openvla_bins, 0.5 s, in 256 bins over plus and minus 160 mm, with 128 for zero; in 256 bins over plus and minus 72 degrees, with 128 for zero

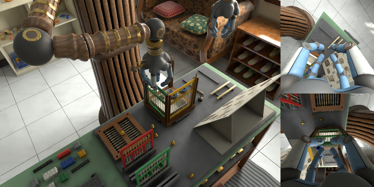R 77 -50 998, 9 68 73, 21 -73 65, 36, tips 0 -28 179, 28 0 178, 0 28 179, -28 0 179. L 423 -324 1123, 7 68 73, 86 -42 30, 37, tips 0 28 179, 28 0 179, 0 -28 179, -27 0 178. Base. Camera 973, -7 -68 -73

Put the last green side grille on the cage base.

126 153 60 132 155 158 48 128 128 128 128 128 128 128 128 128 128 128 128 128 128 128 128 128 128 48 128 128 128 128 128 128 128 128 128 128 128 128 128 128 128
